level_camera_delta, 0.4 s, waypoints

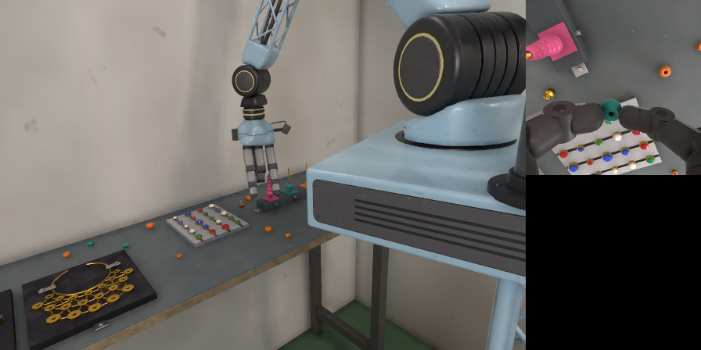R -35 327 963, -1 100 0, 18 0 -98, 13, tips 0 -21 158, 30 104 173, 0 15 161, -30 98 175. Base. Camera 457, -2 31 95, 100 7 0

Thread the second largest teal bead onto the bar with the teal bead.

R560477582500501500487t500504498i500504497m500493496r500498501 B500500500
